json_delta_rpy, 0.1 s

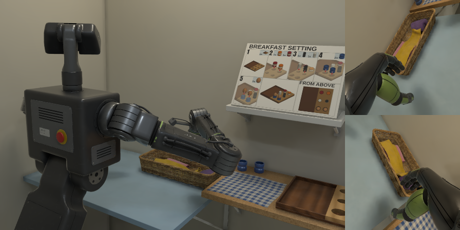R 490 -184 212, 1 1 -100, 81 59 1, 60, tips 15 9 124, 21 84 125, 4 84 125, -13 85 122, -28 87 109. L 485 196 211, 0 -1 -100, -83 56 -1, 60, tips 15 -9 125, 21 -84 126, 4 -84 125, -13 -85 122, -27 -87 109. Base. Camera -708 -872 707, 81 53 -23, 55 -83 2

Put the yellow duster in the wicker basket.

{"done": true}
